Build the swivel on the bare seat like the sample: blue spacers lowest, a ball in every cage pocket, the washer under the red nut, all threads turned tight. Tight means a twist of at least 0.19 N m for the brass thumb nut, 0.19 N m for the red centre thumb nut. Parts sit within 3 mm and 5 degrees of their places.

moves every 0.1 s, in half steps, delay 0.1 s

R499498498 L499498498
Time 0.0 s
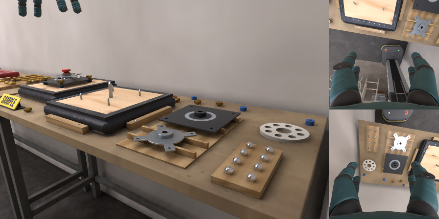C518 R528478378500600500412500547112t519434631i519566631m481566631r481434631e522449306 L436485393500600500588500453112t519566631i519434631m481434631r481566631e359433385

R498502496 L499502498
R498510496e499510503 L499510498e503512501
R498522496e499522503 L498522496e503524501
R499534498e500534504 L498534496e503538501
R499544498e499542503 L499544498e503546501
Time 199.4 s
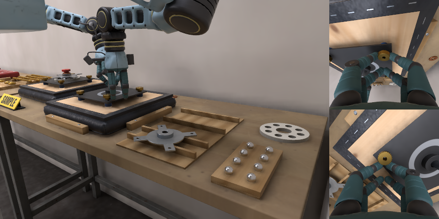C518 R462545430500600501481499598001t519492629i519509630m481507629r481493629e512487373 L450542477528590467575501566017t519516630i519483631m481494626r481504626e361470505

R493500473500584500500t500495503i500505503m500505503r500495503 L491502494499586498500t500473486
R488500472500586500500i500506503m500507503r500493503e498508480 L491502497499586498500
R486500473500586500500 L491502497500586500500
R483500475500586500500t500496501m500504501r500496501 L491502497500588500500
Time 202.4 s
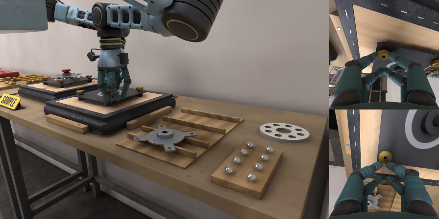C518 R461543425500600500542500591006t519489631i519511631m481511631r481489631e511490367 L446542476481590460592501460017t519516629i519482631m481495626r481504626e382472500

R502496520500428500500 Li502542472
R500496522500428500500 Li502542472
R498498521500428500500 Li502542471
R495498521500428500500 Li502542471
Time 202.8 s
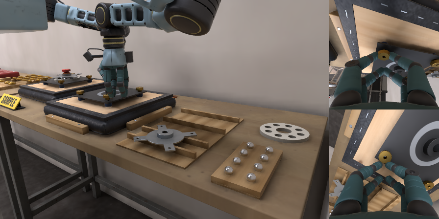C518 R462543429500600500493500600004t519489631i519510630m481511631r481489631e512487372 L446542476481590460592501460017t519516630i519482631m481495626r481504626e382472500

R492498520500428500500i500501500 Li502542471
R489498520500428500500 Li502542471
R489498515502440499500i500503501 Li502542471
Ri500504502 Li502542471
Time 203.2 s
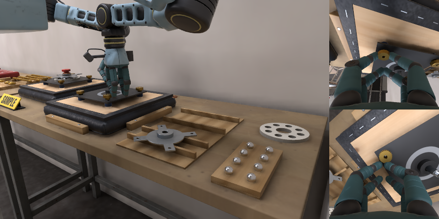C518 R462543433501600500455500589002t519489631i519507629m481511631r481489631e512486375 L446542476481590460592501460017t519516630i519482631m481495626r481504626e382472500

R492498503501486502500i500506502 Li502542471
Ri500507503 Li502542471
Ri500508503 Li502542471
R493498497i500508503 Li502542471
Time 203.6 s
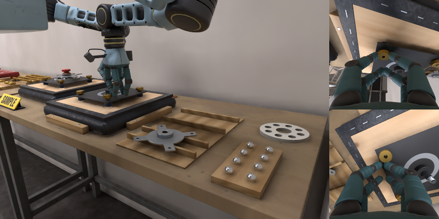C518 R462543434500600501446500584003t519489631i519508630m481511631r481489631e512486376 L446542476481590460592501460017t519516630i519482631m481495626r481504626e382472500

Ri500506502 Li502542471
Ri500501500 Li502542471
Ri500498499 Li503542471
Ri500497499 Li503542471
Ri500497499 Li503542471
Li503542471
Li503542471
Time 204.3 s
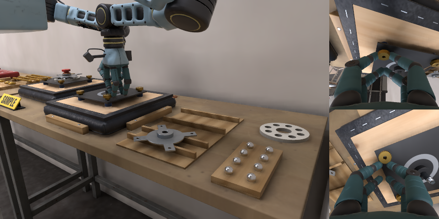C518 R461542433500600500446500584007t519489631i519512632m481511631r481489631e512486377 L446542476481590460592501460017t519516630i519483631m481495626r481504626e382472500

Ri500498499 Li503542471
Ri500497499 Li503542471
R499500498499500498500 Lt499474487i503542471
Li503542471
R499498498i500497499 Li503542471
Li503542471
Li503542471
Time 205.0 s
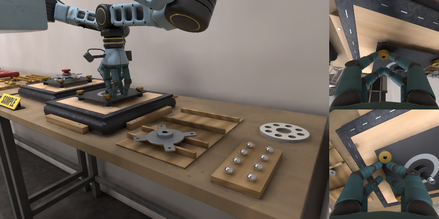C518 R461543433501600500446500584006t519489631i519511631m481511631r481489631e512486377 L446542476481590460592501460017t518516630i519483631m481495626r481504626e382472500

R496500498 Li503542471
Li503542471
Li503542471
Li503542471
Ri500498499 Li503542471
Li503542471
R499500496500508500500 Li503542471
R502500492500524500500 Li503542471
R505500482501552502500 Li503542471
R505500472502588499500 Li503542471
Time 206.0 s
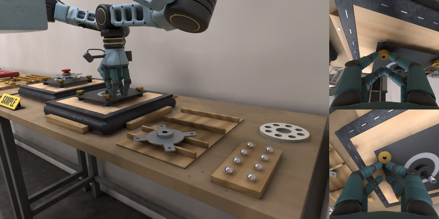C518 R461543433500600500451500587006t519489631i519511631m481511631r481489631e512486376 L446542476481590460592501460017t518516630i519483631m481495626r481504626e382472500

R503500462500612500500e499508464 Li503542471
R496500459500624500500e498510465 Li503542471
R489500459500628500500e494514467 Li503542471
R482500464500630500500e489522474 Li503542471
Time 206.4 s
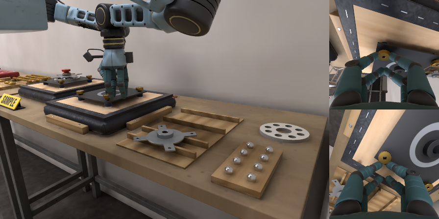C518 R462543428500600500512500599007t519489631i519512631m481511631r481489631e512488370 L446542476481590460592501460017t518516630i519483631m481495626r481504626e382472500

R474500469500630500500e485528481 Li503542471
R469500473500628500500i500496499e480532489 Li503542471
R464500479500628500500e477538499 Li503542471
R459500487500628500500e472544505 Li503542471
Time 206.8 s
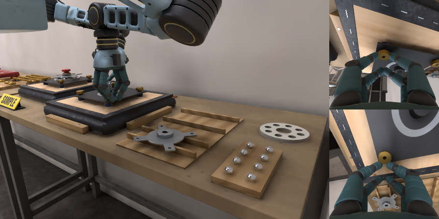C518 R458543422500600500581500559006t519489631i519511631m481511631r481489631e510493366 L446542476481590460592501460017t518516630i519483631m481495626r481504626e382472500

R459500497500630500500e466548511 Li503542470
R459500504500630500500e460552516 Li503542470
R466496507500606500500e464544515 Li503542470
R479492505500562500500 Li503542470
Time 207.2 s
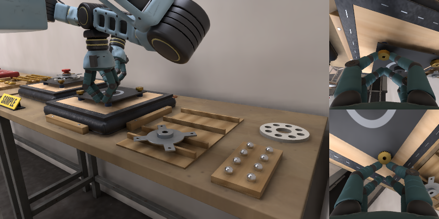C518 R452543421500600500598500481006t519489631i519511631m481511631r481489631e504501367 L446542476481590460592501460017t518516630i519483631m481495626r481504626e382472500

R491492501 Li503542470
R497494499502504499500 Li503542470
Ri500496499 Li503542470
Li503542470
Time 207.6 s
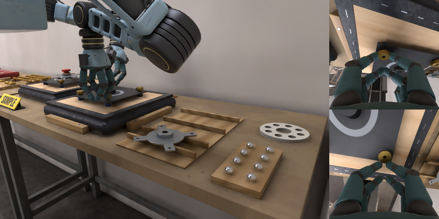C518 R449542421499600500589500455006t519489631i519511631m481511631r481489631e501504368 L446542476481590460592501460017t518516630i519483631m481495626r481504626e382472500

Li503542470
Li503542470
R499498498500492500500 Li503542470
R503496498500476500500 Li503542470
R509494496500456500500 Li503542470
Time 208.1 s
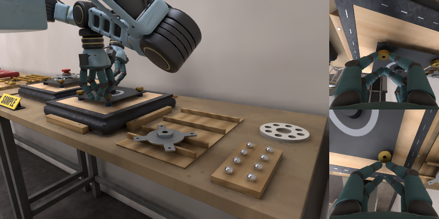C518 R449542421500600500591500458006t519489631i519511631m481511631r481489631e501504368 L446542476481590460592501460017t518516630i519483631m481495626r481504626e382472500

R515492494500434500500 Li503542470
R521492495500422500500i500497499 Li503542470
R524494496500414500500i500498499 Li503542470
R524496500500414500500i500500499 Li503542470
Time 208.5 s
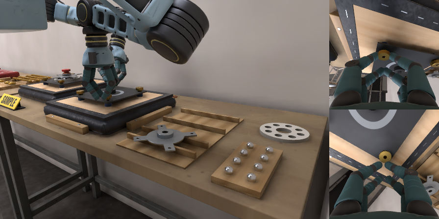C518 R453541421500600500600500498003t519489631i519508631m481511631r481489631e505500367 L446542476481590460592501460017t518516630i519483631m481495626r481504626e382472500

R524496503502414499500e523464498 Li503542470
R522496507502414499500i500502500e521466502 Li503542470
R522498511500414500500e519468506 Li503542470
R519498514499414498500i500503501 Li503542470
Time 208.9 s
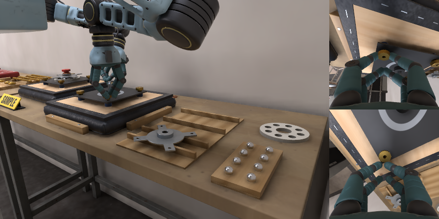C518 R457540422500600500586500550003t519489631i519508630m481511631r481489631e509494366 L446542476481590460592501460017t518516630i519483631m481495626r481504626e382472500

R517500515499414498500 Li503542470
R514498517500414500500 Li503542470
R511498519500414500500 Li503542470
R508498522500414500500 Li503542470
